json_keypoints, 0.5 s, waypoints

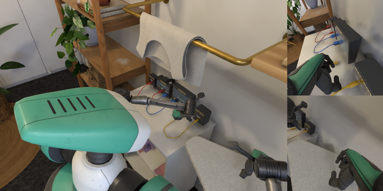R 432 -343 203, 0 15 -99, 100 0 0, 15, tips 17 25 106, 17 68 108, 7 43 74, -10 40 66, -21 39 59. L 632 18 55, 34 -19 -92, -16 -98 14, 16, tips 17 -25 106, 17 -69 108, 6 -44 74, -10 -41 66, -22 -39 59. Base. Camera -75 -315 868, 56 51 -65, 66 -75 -2
{"right": {"points": [432.1, -360.6, 321.3, 414.4, -342.8, 202.6, 449.8, -342.9, 202.6], "thumb": [17.2, 25.4, 106.2], "index": [17.1, 68.3, 107.8], "middle": [6.6, 43.4, 74.4], "ring": [-9.6, 40.0, 66.4], "little": [-21.4, 38.9, 59.5]}, "left": {"points": [591.2, 41.2, 165.4, 629.2, 0.5, 57.6, 635.1, 35.5, 52.4], "thumb": [16.9, -25.4, 106.2], "index": [17.1, -68.7, 107.8], "middle": [6.4, -43.7, 74.1], "ring": [-10.0, -40.6, 65.9], "little": [-21.8, -39.5, 59.2]}, "base": [0.0, 0.0, 0.000]}

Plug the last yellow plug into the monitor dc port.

{"right": {"points": [432.1, -360.5, 321.3, 414.6, -342.8, 202.6, 449.7, -342.9, 202.6], "thumb": [17.1, 25.3, 106.2], "index": [16.6, 68.0, 107.7], "middle": [6.6, 43.5, 73.7], "ring": [-9.6, 40.0, 66.5], "little": [-20.8, 38.8, 59.7]}, "left": {"points": [595.7, 84.1, 129.9, 638.7, 55.0, 20.3, 646.5, 89.9, 19.9], "thumb": [16.8, -25.2, 106.2], "index": [16.7, -68.7, 107.6], "middle": [6.5, -43.7, 74.2], "ring": [-10.1, -40.6, 66.1], "little": [-21.6, -39.5, 59.2]}}
